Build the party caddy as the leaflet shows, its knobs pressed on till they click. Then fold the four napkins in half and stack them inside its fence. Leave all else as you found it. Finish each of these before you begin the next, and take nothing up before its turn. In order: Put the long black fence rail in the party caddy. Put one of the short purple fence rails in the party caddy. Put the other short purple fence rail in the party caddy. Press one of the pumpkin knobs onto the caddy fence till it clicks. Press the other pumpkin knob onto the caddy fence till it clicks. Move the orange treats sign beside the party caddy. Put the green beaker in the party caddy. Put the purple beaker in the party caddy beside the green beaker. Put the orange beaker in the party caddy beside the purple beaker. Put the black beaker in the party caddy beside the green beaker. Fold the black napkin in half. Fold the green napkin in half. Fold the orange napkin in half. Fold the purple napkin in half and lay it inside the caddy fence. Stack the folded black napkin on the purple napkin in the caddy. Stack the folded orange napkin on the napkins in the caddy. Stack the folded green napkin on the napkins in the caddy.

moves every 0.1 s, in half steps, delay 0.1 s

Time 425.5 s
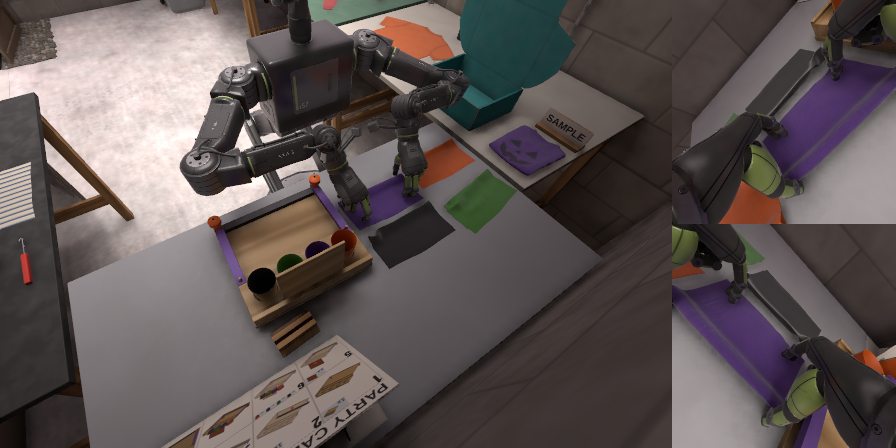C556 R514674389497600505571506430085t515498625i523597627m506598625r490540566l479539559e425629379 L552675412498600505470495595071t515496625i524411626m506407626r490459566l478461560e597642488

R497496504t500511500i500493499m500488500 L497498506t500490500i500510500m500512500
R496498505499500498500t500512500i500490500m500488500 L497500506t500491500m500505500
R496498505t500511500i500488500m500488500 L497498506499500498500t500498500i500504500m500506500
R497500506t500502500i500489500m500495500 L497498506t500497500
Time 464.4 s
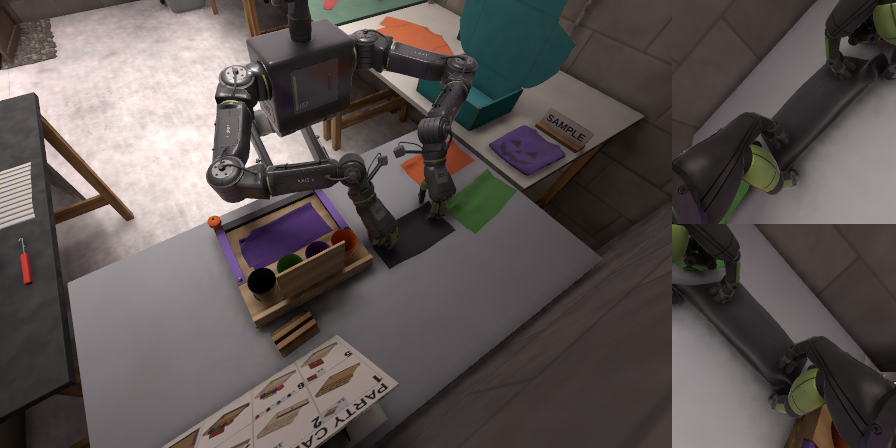C556 R531675364498600501573502431040t515519625i524574626m506575626r490541566l478539559e437637380 L568677389499600502468498595040t515481625i523426626m506426625r490460566l478461560e596626480

hold
hold
R498500501
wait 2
Rm500499500
Rt500503500i500499500 Lt500498500i500501500
Rt500502500i500498500m500497500 Lt501493499i500503499m500503499r500500499l501500499
R497500504t500503500i500496500m500495500 L497500504t500496500i500504500m500504500r500499500l501500500
Rt500506499m500497499 L498500505t500496500i500502500m500502500
R497500504t500504500i500496500m500496500 L498500505i500503500m500503500r500500501
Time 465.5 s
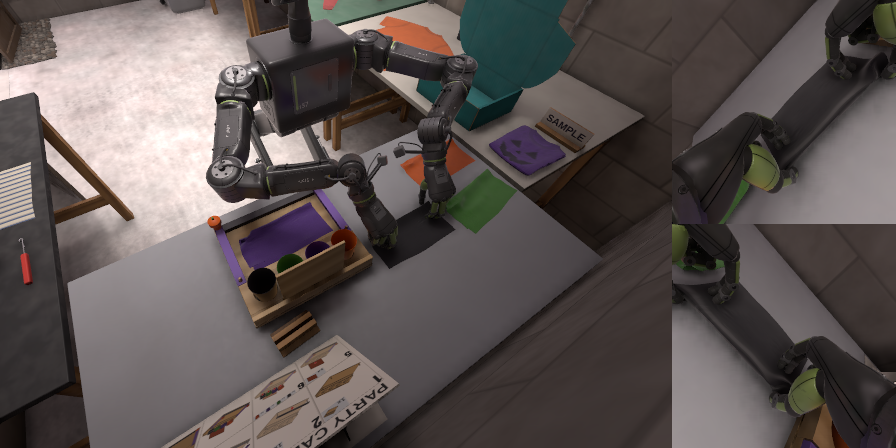C556 R531675364499600501573502431036t515522625i524573626m506573625r490541566l478539559e437637380 L568677389499600501468498595034t515476624i524428625m506428625r490460566l479461559e596626480

R497500504t500505499i500497499m500498499 Lt500497500i500502500m500501500r500501500
R497500504t500502500i500495500m500496500 L497500504t500493498i500505499m500504499r500500498l500500498
R496500502t500503500i500497500m500499500 L498500505t500500499i500502500m500502500r500500499l500501500
R496500502t501507498i499495499m500497499r500500498l501500498 L498500505t500496499i500503500m500502500l500500499
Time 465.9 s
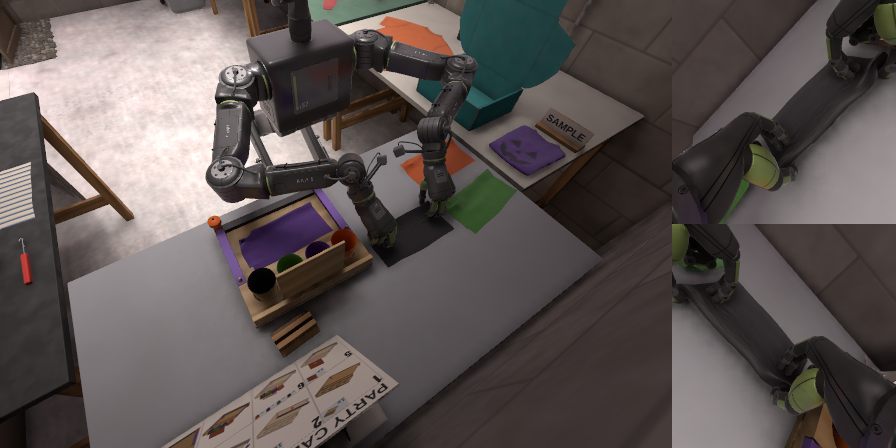C556 R530675364499600501573502431027t515527624i524569625m506569625r490541566l478539559e437637380 L568677389499600501468498595028t515473624i524429625m506430625r490460566l479461559e596626481

R496500505t501513496i499492498m500494498r500500497 L497500504t501492498i499504499m500503499r500499498l500499498
Rt501513496i499492498l501501497 L497500504t501488497i499507498m500505498r500500497l501500497
R496498502t500508498r500500497 L498500505t501490498m500505499r500500497l501500497
R496498502i499497500m500498500r500500497l500500498 L498498505i500504499r500500497l501499498
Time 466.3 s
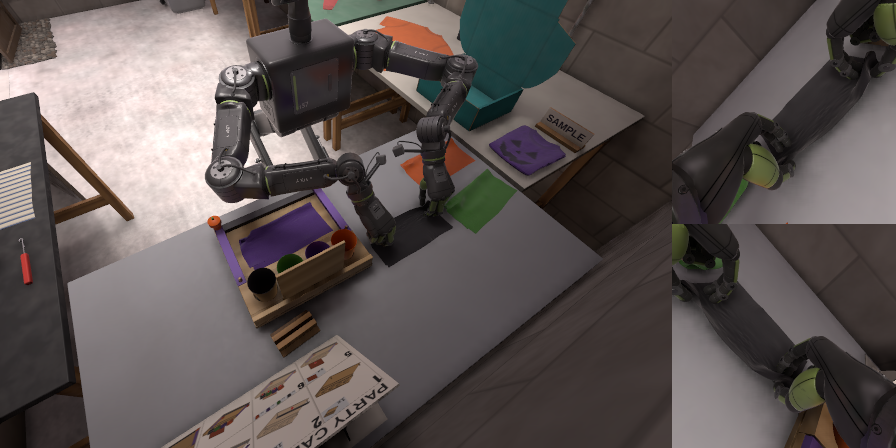C556 R530675365498600502573502431010t516538621i523563624m506563623r491541563l479539557e436637380 L567677390499600501468498595016t516465622i523433624m506434624r490459563l479460557e596626481

Rt500502500i500498500m500498500l500500498 Lt500497500i500503500m500502500r500500497l500500498
Rt500503500i500497500m500498500r499500497l500500498 L497498504t500497499i500503500m500503499l500500498
R497498504m500497500l500501498 Lt500497499i500503500r500499497l500500498
Rt500503500i500497500m500497500r500501497l500501498 L500498504t500497500i500503500m500503500r500499497l500499498
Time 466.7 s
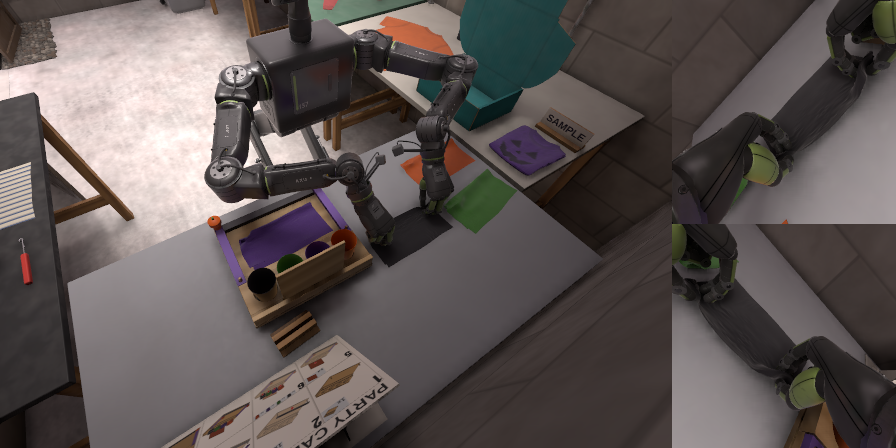C556 R530675365498600502573502431003t516542621i523559624m506561623r490540560l479540554e436637380 L567677390499600502468498595007t516459621i523438624m506437623r490460560l479460554e596626482

Rt500503499i500497499l500501498 Lt500498500l500499498
Rt500504499i499496499m500497499r500501498l500501498 Lt500498500i500503500m500502500r500499498
R498498501 L498498501t500497499i499503499m500503499l500499499
Rt500504499r499501499 Li499503499l500499499
Rt500505499i500496499m500497500 Lt500497499r499499499
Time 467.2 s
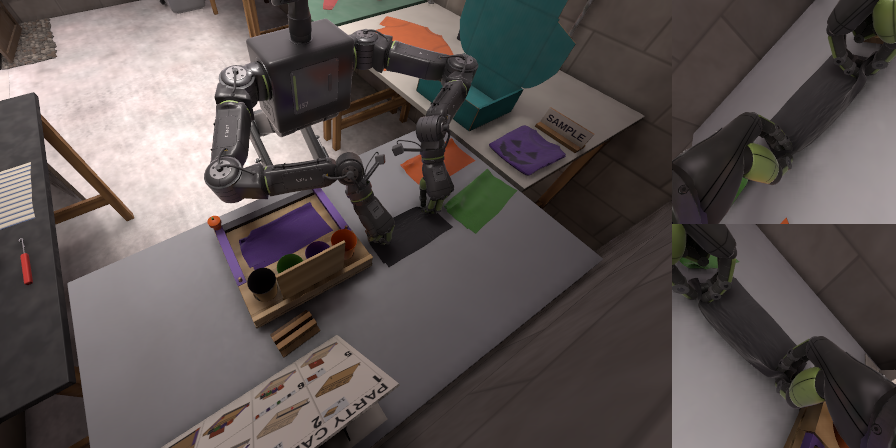C556 R529675365498600502573502431000t516543621i523558624m506558623r490542557l478542551e436637380 L567677391499600502468498595001t517457621i523441624m506440623r490458557l478459552e597626482

Rr500501499
Rr500501499 Lr500499499
Rt500506498i499495499m499496499
Lr500499500
Rt500507498i499494499
Ri499494498m500496498
hold
Rt500508497i499494498
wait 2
R497494504 L497494504
R497488504 L497486504499502498500
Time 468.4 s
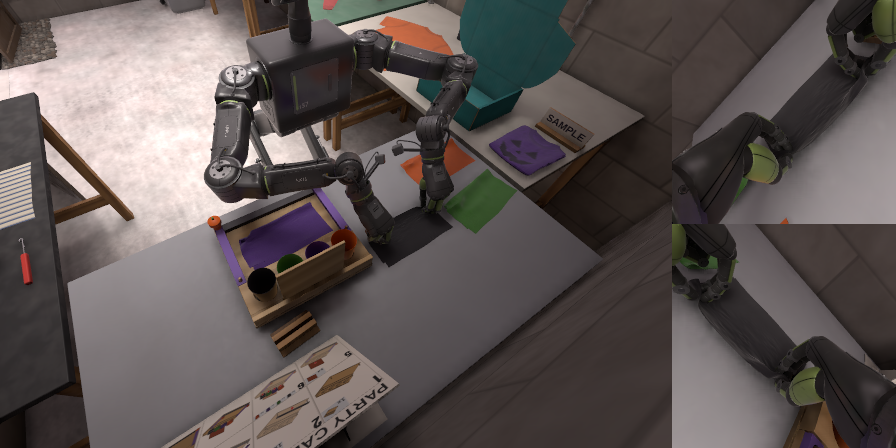C556 R529675365498600501573502431000t516543622i523557625m506557624r490543556l478542551e436637379 L567677391499600502468498595001t517456621i523441624m506440623r490457556l478458551e597626482

R497478506499500498500m500496498 L497476506
R494468510496498497500 L494468510497502499500t500497499i500502500
R492464511 L492464511496504497500m500502500
R493462513496500497500 L492462511496504497500
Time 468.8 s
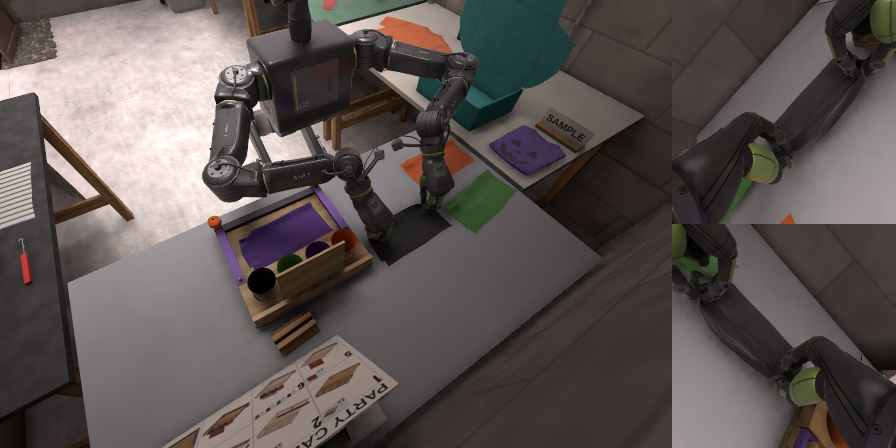C556 R529671366499600500573501432000t516543622i523557625m506556624r490543556l478542551e435635379 L566673392499600501469499595000t517456621i523441624m506441623r490457556l478458551e597625483

R492462511 L494460510497504499500t500496499i500503499m500503499
R492460511497498499500 L493460513499504498500m500503499
R489458514499498498500 L489458514498504496500
R485456519499498498500 L484456517496502497500
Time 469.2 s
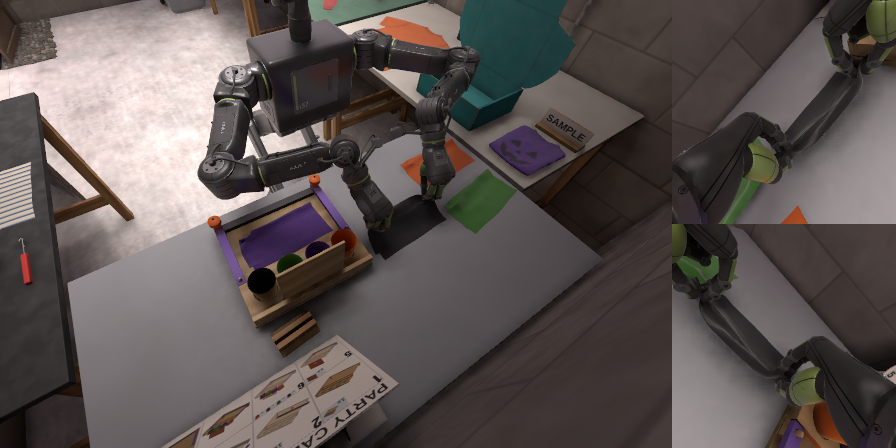C556 R527665368500600499573499432000t516543622i523557625m506556624r490543556l478542551e434632379 L565666394501600499472501596000t517457621i523442624m506442623r490457556l478458551e598622485

R478452523497500499500 L478454523t500495498i500503499e499470507
R474448527497500499500e481472498 L474450525e498468505
R470446529499500498500e481472498 L473448525499500498500
R470448529499500498500e480474501 L471446526
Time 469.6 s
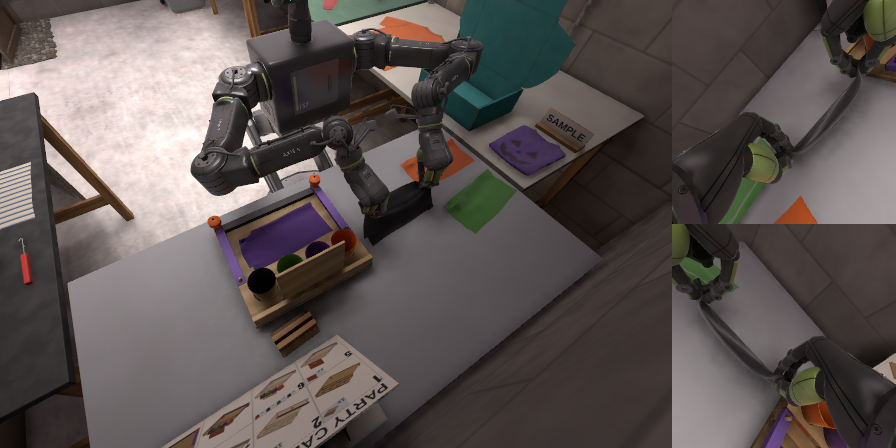C556 R523654373502600497574497433000t516543622i523557625m506556624r490543556l478542551e431628379 L561656398502600497473503596000t517456621i523442624m506442624r490457556l478458551e598616487

R472450528497500499500e485474501 L471448526497500499500
R472450528497500499500 L471450526497500499500
R474450527 L474452527
R474454525499500498500 L476454524499502498500
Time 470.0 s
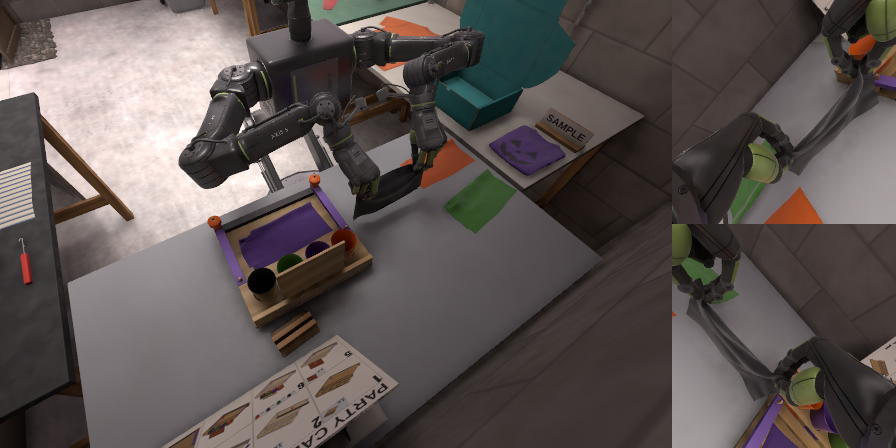C556 R517643379503600495574494433000t516543622i523557625m506556624r490543556l478542551e427622379 L555645403503600495473506596000t517456621i523442624m506442624r490457556l478458551e597610487

R481466519 L481466516
R488478511 L488478511
R494490505 L494490505500500500500
R499494503
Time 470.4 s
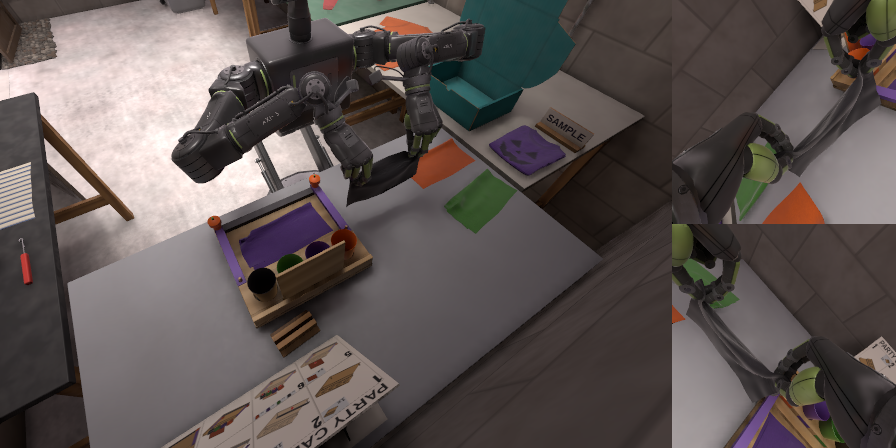C556 R513636383504600494574493433000t516543622i523557625m506556624r490543556l478542551e425619379 L551637407504600494474506596000t517456621i523442624m506442624r490457556l478458551e596606488

hold
hold
hold
hold
